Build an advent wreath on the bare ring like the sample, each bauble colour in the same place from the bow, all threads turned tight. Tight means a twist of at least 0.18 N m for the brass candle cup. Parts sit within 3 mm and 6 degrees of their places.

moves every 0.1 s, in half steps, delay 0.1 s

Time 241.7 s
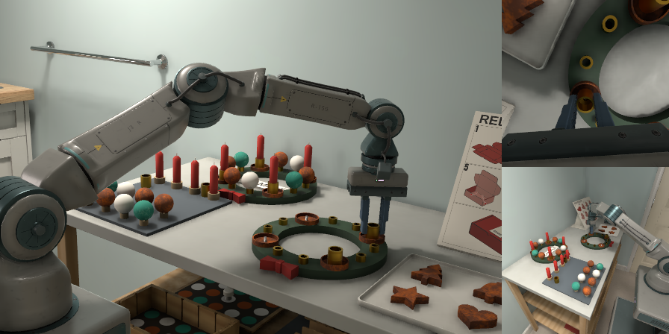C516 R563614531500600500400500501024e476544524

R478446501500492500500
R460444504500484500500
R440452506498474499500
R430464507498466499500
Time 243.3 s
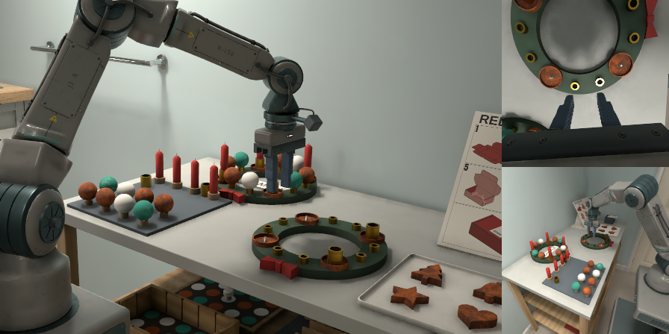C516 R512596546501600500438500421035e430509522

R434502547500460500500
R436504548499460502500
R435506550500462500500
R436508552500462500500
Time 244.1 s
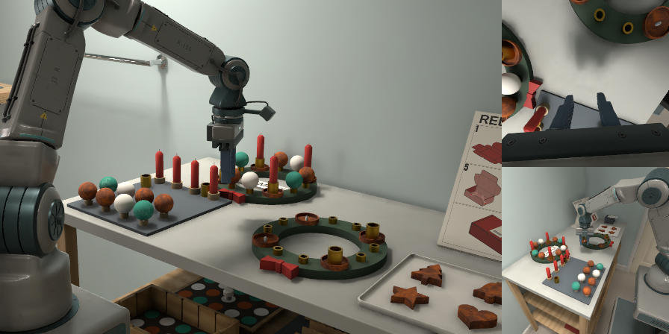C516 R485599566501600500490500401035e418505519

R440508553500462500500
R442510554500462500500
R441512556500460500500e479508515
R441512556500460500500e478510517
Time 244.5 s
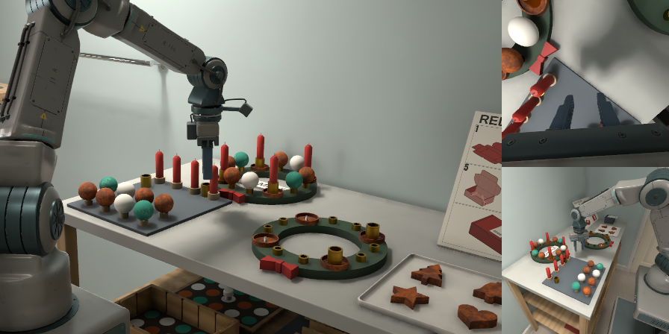C516 R473601577501600500517499401035e414506521

R441510556500460500500
R442510554500462500500
R442510554502462501500
R439510555500462500500
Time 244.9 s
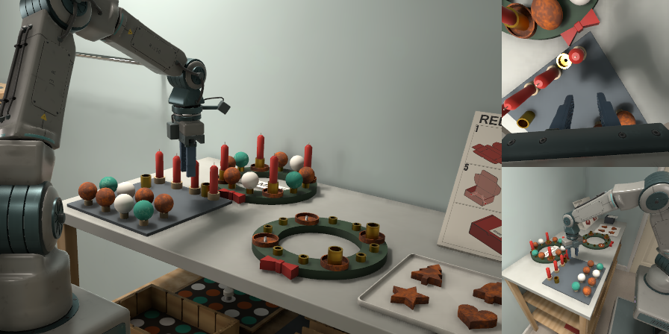C516 R461603588501600500544499410035e411509525

R442510554500460500500
R442510554500460500500
R442512554500460500500
R441512556500462500500
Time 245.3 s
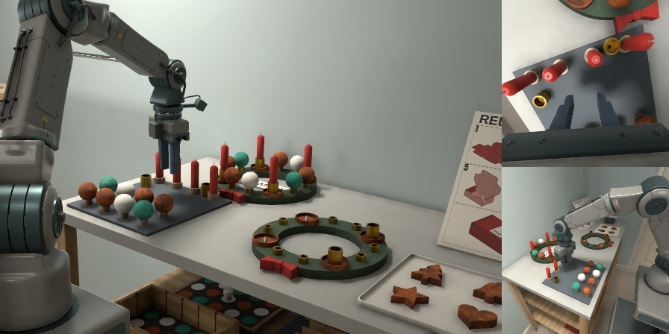C516 R449605599501600500567499426035e409512529

R439510555500462500500
R444512550500464500500
R458520538500472500500e486524524
R473524526502484501500
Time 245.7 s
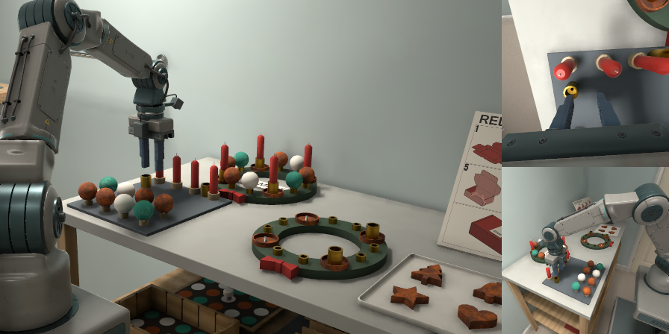C516 R437608610501600500584499446035e406517534

R488518512502492501500
hold
R503500499500500500500
hold
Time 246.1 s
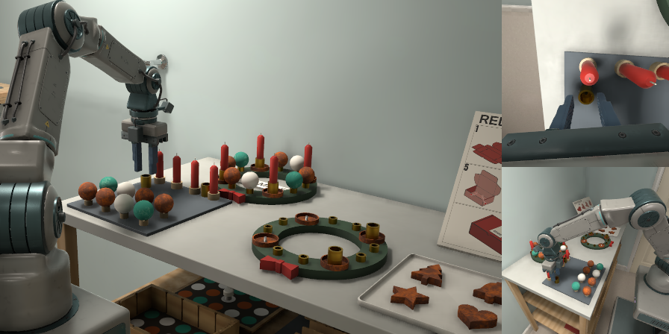C516 R435611612500600500587500451035e406518536

R500502500
R500512500
R501522498
R501526498
R500522500
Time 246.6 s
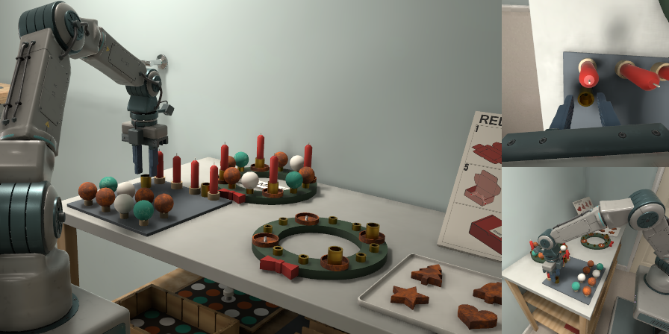C516 R435614612501600500587500451035e406519537

R500516500
R500510500
hold
R500502500
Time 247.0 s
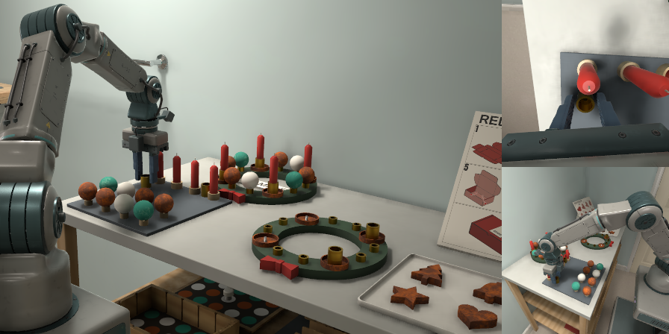C516 R435617612500600500587500451035e406520538

R500500500499502502495
hold
R500500500500500500495
hold
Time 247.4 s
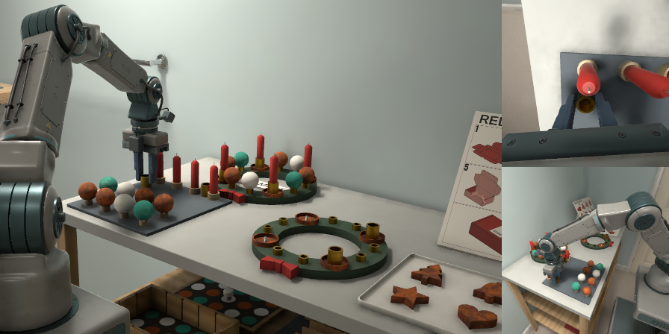C516 R435617612500600500587500450026e406520538

R501500498500500500495
hold
R501500498500500500495
R500500500500500500504
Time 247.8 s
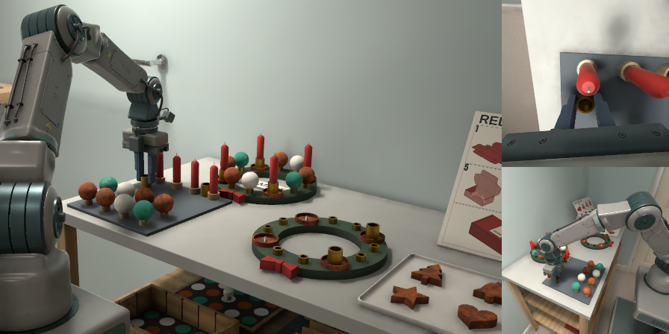C516 R435617612500600500587500450026e406520538

hold
hold
R500488500
R502476497500498500500
R517468480500486500500
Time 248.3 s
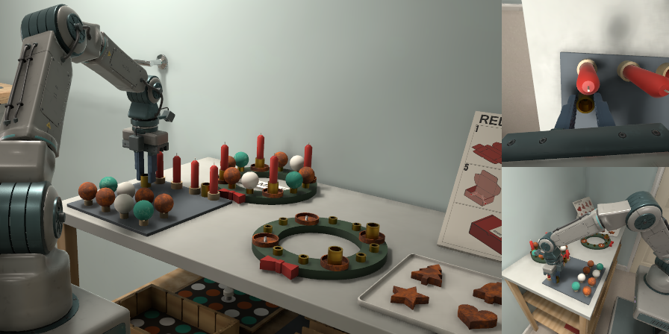C516 R435615612500600500587500451026e406519537

R533466461500474500500
R546474446500466500500
R549480441500462500500
R550488439498462499500
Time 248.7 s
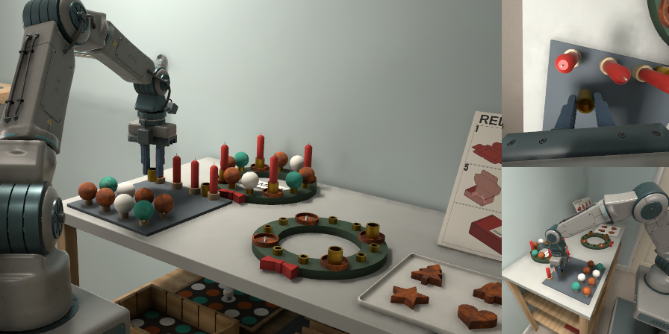C516 R443609603500600500596500471026e411512529

R550488439498460499500
R550490439498460499500
R550490439500460500500
R550492439500462500500e520476463
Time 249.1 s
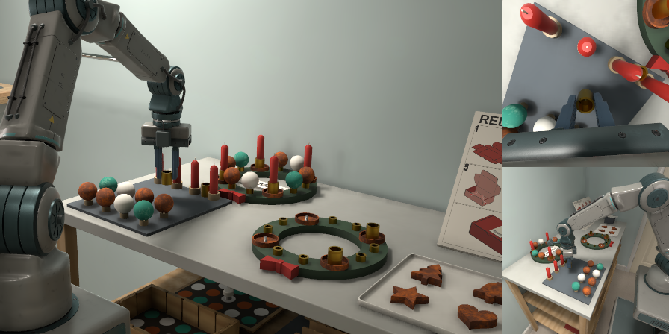C516 R453607590500600500600500499026e417507521

R549494438500462500500
R550494439498460499500
R551494438498460499500
R550496439498460499500
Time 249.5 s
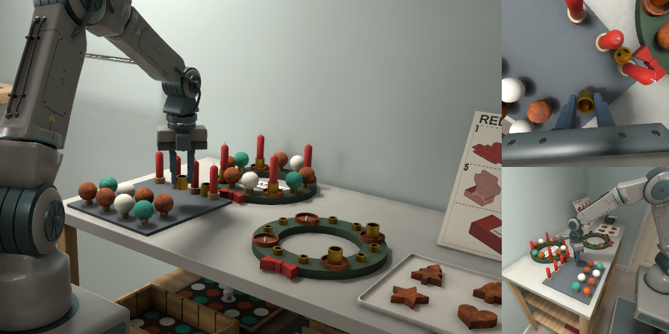C516 R464606578500600500596500527026e422502514

R549498438500460500500
R550500439500460500500
R550500439500460500500
R550500439498460499500
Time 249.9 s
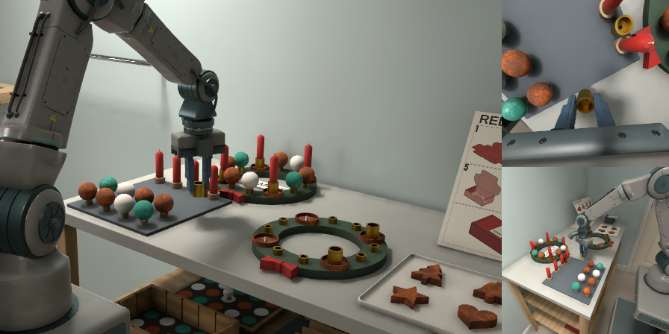C516 R474606565500600500585500553026e427500507

R551498438499462497500
R551498438499462497500
R550498439500460500500
R550500439499460502500
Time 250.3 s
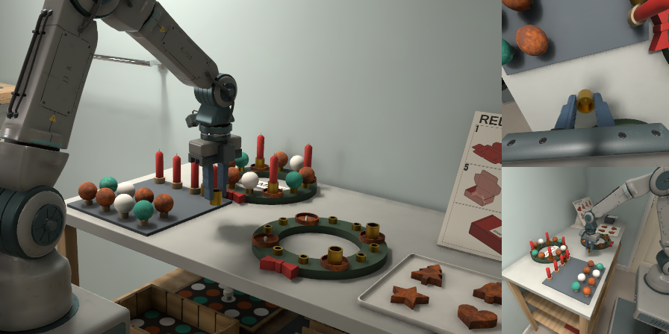C516 R484606553500600500567500574026e431498501

R550500439498460499500
R549500438498460499500
R549498438498460499500
R551498438500460500500
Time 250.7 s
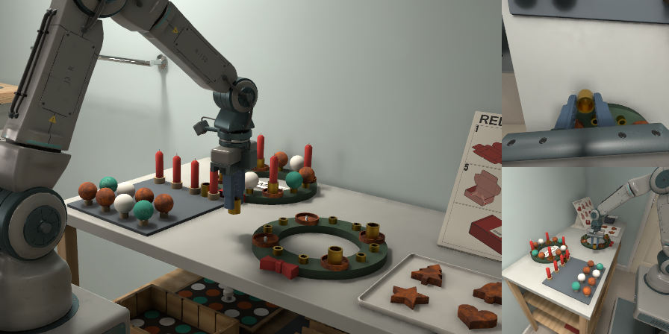C516 R495606540500600500543500590026e435498497

R550498439500460500500
R550500439500460500500e519502488
R548504443498462499500
R537512454498472499500
